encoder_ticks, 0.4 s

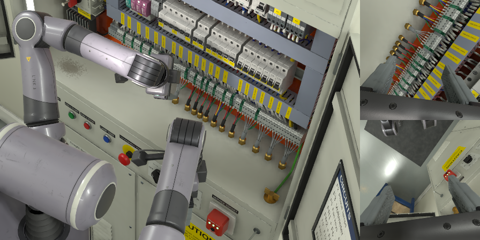R joints 141 -4 -99 69 -38 98 -108, 337 54 208, 0 0 -100, 0 100 0, 94. L joints 9 134 18 122 96 -89 18, 360 432 195, 37 59 -71, 17 71 68, 80. Torso joints 283. Camera 192 -657 1260, 12 66 -74, 99 -12 6
3652,2006,920,2834,1612,3161,822,94,2146,3570,2253,3437,3142,1031,2249,80,283

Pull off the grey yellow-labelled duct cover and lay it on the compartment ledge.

3651,2007,920,2836,1612,3160,822,94,2136,3563,2237,3548,2933,1047,2300,76,284
